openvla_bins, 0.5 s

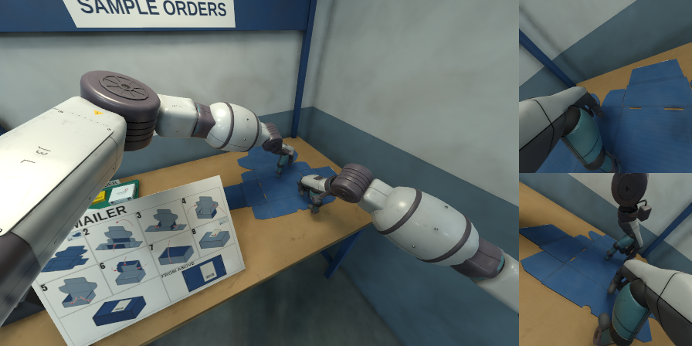R 189 116 698, -3 73 69, -30 -66 69, 27, tips 24 26 133, 25 91 135, 8 54 93. L 125 -24 866, 1 76 66, -58 54 -61, 62, tips 22 -2 154, 21 -114 155, 8 -54 93. Base. Head 3 40. Camera 568, 0 -77 -64

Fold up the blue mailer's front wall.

129 130 129 127 129 127 57 128 128 128 128 128 128 128 128 128 128 137 135 128 127 128 133 128 128 128 128 128 128 128 128 128 128 128 128 128 128
